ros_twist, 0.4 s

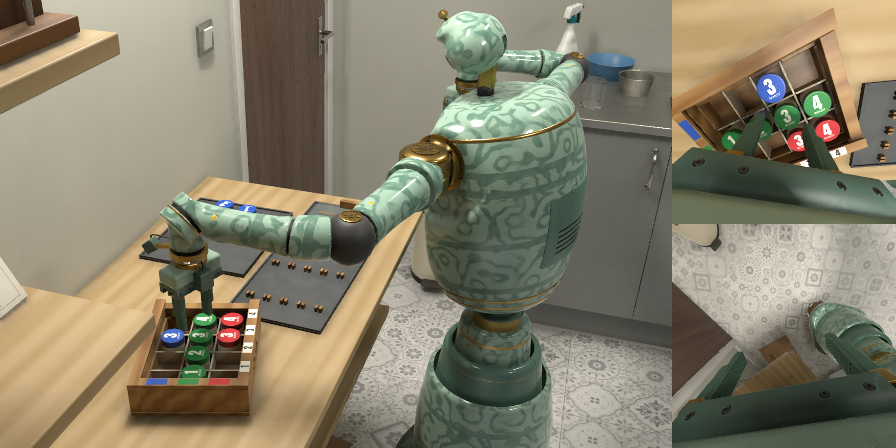R 341 -353 990, 0 0 -100, -100 8 0, 110. L 275 706 958, 1 0 -100, 2 -100 0, 53. Base. Camera -696 1463 1820, 56 -68 -48, -77 -64 1

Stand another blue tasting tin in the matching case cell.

right_twist: {linear: {x: 0.000, y: 0.000, z: 0.000}, angular: {x: 0.00, y: 0.00, z: 0.00}}
right_gripper: {position: 0.110}
left_twist: {linear: {x: 0.200, y: -0.171, z: -0.008}, angular: {x: 0.01, y: -0.05, z: 0.52}}
left_gripper: {position: 0.053}
cmd_vel: {linear: {x: 0.000, y: 0.000}, angular: {z: 0.000}}
